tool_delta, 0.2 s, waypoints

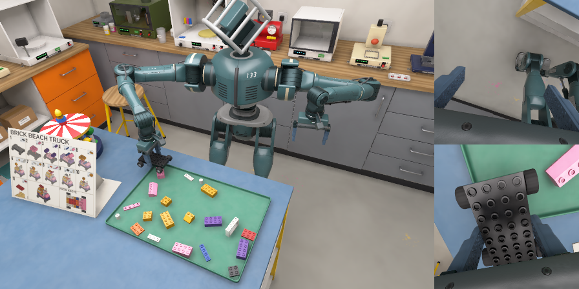R -318 830 876, 0 100 0, -41 0 -91, 63. L 345 758 882, 0 100 -1, -97 1 25, 110. Base. Camera 906, -3 66 75, 100 5 0

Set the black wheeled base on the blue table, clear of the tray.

R397492510500500496489 L500500500499499500500 B500500500
